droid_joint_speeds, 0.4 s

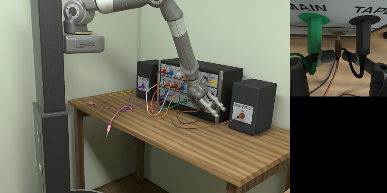R joints 46 71 23 93 -6 0 43, 666 -224 80, 45 9 -89, 20 -98 0, 12, tips 0 -19 158, 30 124 157, 0 17 160, -30 125 157. Torso joints 988. Camera -419 -1528 599, 47 84 -27, 88 -48 3

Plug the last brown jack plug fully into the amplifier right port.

[0.39, 0.13, 0.24, 0.19, -0.15, -0.28, -0.14, 0.92, 0.000, 0.000, 0.000, 0.000, 0.000, 0.000, 0.000, -0.003, 0.000, 0.000, 0.000, 0.000, 0.000]
